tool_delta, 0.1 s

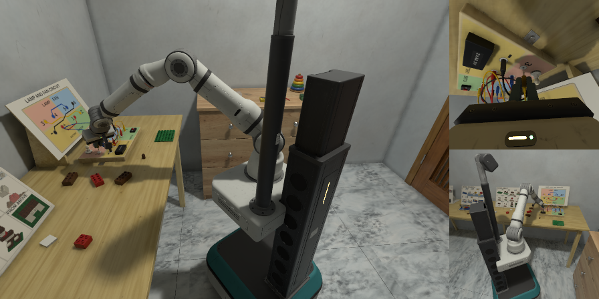R -566 495 884, -47 77 43, -68 -1 -74, 10. Base. Camera 567, 0 51 86, 100 0 0

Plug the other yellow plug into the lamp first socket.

R501499507500500500490 B500500500
